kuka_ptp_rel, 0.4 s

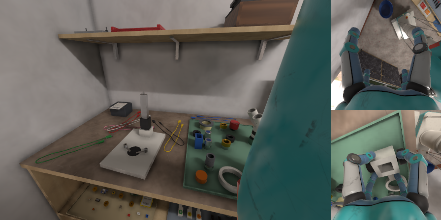R joints -61 26 25 129 -135 78 112, 3 -493 65, -1 0 -100, 64 77 -1, 63, tips 0 -38 123, 39 0 123, 0 38 123, -38 0 123. L joints 99 76 -57 103 -60 115 -16, 373 302 546, -5 0 -100, 28 -96 -2, 126, tips 0 73 123, 73 0 123, 0 -73 123, -73 0 123. Torso joints 594. Base. Head -53 24. Camera 131 -74 403, 55 -73 -41, -80 -61 0

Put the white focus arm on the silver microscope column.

R: PTP_REL {A1 0.00, A2 0.05, A3 -0.01, A4 -0.02, A5 0.02, A6 -0.02, A7 0.03}
R: GRIP(49.5)
R: SET_thumb({thumb_x 0.0, thumb_y 5.6, thumb_z 0.1})
R: SET_index({index_x -3.6, index_y 0.0, index_z 0.1})
R: SET_middle({middle_x 0.0, middle_y -4.5, middle_z 0.1})
R: SET_ring({ring_x -1.1, ring_y 0.0, ring_z -0.8})
